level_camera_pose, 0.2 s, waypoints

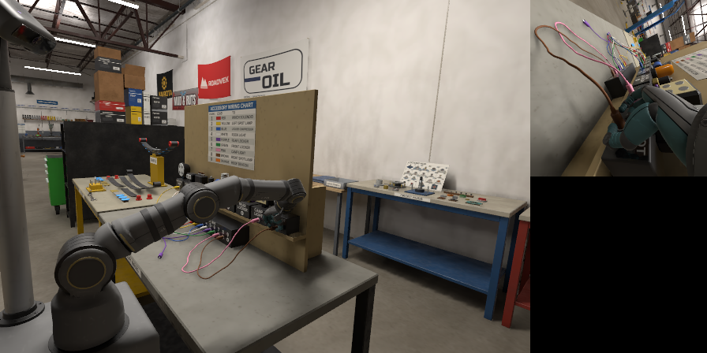R 45 343 980, 16 95 28, -69 -10 72, 14, tips 15 21 91, 14 58 91, 6 37 62. Base. Camera 1383, 1 15 99, 100 -4 0
R511586495516595528431490572014t500500500i500500500m500500500 B500500500

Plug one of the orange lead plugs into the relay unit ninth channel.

R504579488516595528431491572014
